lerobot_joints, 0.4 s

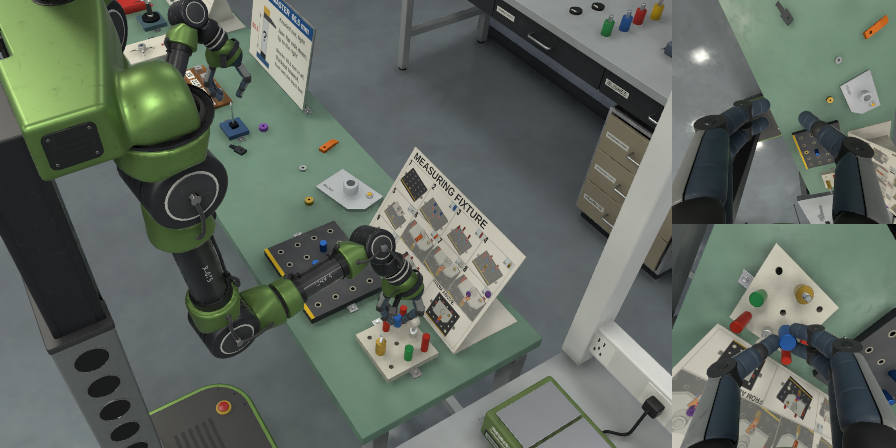R joints -7 -1 94 -33 -69 -123, 506 -228 115, 0 0 -100, -71 70 0, 9, tips 0 -12 145, 12 14 147, -12 13 146. L joints 44 9 120 39 -108 130, 421 460 331, 0 0 -100, 90 -43 0, 32, tips 0 25 146, 12 -24 147, -12 -24 146. Torso joints 792. Base. Camera -75 -942 1367, 35 60 -72, 86 -50 0
{"right_j1.pos": -6.5, "right_j2.pos": -0.9, "right_j3.pos": 94.0, "right_j4.pos": -32.6, "right_j5.pos": -68.5, "right_j6.pos": -123.4, "right_grip.pos": 7, "right_thumb_x.pos": 0.0, "right_thumb_y.pos": -12.2, "right_thumb_z.pos": 144.7, "right_index_x.pos": 11.5, "right_index_y.pos": 14.2, "right_index_z.pos": 146.6, "right_middle_x.pos": -11.5, "right_middle_y.pos": 13.4, "right_middle_z.pos": 146.1, "left_j1.pos": 44.3, "left_j2.pos": 8.6, "left_j3.pos": 120.4, "left_j4.pos": 39.2, "left_j5.pos": -107.7, "left_j6.pos": 129.9, "left_grip.pos": 25, "left_thumb_x.pos": 0.0, "left_thumb_y.pos": 25.1, "left_thumb_z.pos": 145.7, "left_index_x.pos": 11.5, "left_index_y.pos": -23.6, "left_index_z.pos": 147.0, "left_middle_x.pos": -11.5, "left_middle_y.pos": -24.4, "left_middle_z.pos": 146.4, "t1.pos": 791.6, "forward.pos": 0.0, "left.pos": 0.0, "turn_left.pos": 0.0}

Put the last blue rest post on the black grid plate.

{"right_j1.pos": -20.7, "right_j2.pos": 1.4, "right_j3.pos": 92.9, "right_j4.pos": -35.1, "right_j5.pos": -73.8, "right_j6.pos": -117.5, "right_grip.pos": 0, "right_thumb_x.pos": 0.0, "right_thumb_y.pos": -0.5, "right_thumb_z.pos": 139.7, "right_index_x.pos": 11.5, "right_index_y.pos": 3.4, "right_index_z.pos": 142.7, "right_middle_x.pos": -11.5, "right_middle_y.pos": 4.7, "right_middle_z.pos": 142.9, "left_j1.pos": 44.3, "left_j2.pos": 8.6, "left_j3.pos": 120.4, "left_j4.pos": 39.2, "left_j5.pos": -107.7, "left_j6.pos": 129.9, "left_grip.pos": 25, "left_thumb_x.pos": 0.0, "left_thumb_y.pos": 25.3, "left_thumb_z.pos": 145.7, "left_index_x.pos": 11.5, "left_index_y.pos": -23.5, "left_index_z.pos": 147.0, "left_middle_x.pos": -11.5, "left_middle_y.pos": -24.2, "left_middle_z.pos": 146.4, "t1.pos": 791.6, "forward.pos": 0.0, "left.pos": 0.1, "turn_left.pos": 0.0}
